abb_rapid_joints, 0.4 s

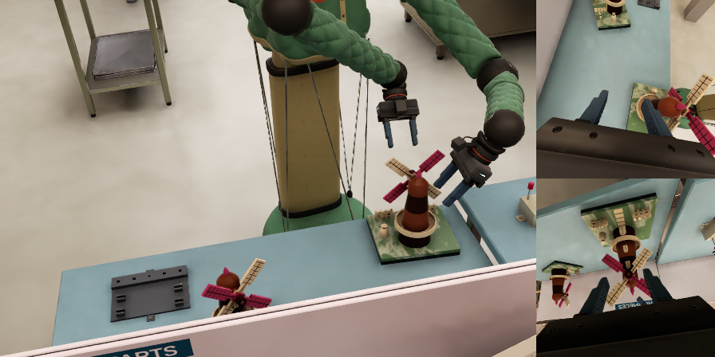R joints 105 5 -130 125 -137 89 -39, 622 56 240, 76 -16 -63, 17 98 -5, 60. L joints 57 20 -44 76 -99 91 -59, 915 22 290, -11 -58 -81, -98 18 0, 60. Torso joints 839. Base. Camera 1934 -627 1269, -77 16 -61, 27 96 -8
T_ROB_R: MoveAbsJ [104.7,5.0,-130.2,125.1,-137.4,89.4,-39.0], vmax, fine, tool0;
T_ROB_R: g_MoveTo 59.9;
T_ROB_L: MoveAbsJ [56.8,19.6,-44.3,75.6,-99.0,91.2,-58.7], vmax, fine, tool0;
T_ROB_L: g_MoveTo 59.6;
Set_torso [839.0];
Set_base [0.0,0.0,0.0];

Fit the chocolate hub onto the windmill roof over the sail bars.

T_ROB_R: MoveAbsJ [104.6,5.0,-130.2,125.2,-137.3,89.6,-38.8], vmax, fine, tool0;
T_ROB_L: MoveAbsJ [56.9,19.5,-44.3,75.5,-99.2,91.1,-58.7], vmax, fine, tool0;
